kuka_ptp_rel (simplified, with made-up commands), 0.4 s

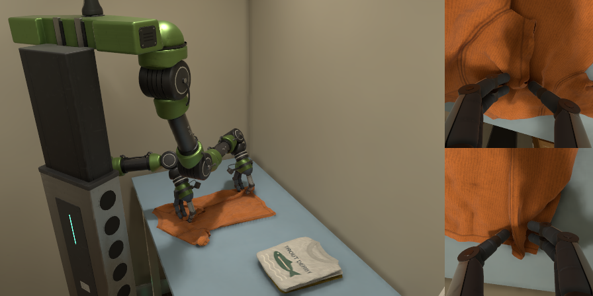R joints -9 17 75 -37 -108 -70, 541 -213 830, 0 0 -100, 30 95 0, 29, tips 0 -24 146, 12 23 147, -12 23 147. L joints -58 -9 105 31 -69 128, 236 -124 828, 0 -1 -100, -27 -96 1, 30, tips 0 24 146, 12 -23 147, -12 -23 147. Torso joints 688. Base. Camera -771 -1006 1693, 76 52 -39, 56 -83 -3

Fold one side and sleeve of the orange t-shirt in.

R: PTP_REL {A1 1.20, A2 -1.22, A3 1.77, A4 -0.37, A5 0.29, A6 -1.36}
R: GRIP(29.9)
L: PTP_REL {A1 -1.88, A2 0.83, A3 -0.80, A4 -0.83, A5 0.92, A6 1.75}
L: GRIP(30.2)
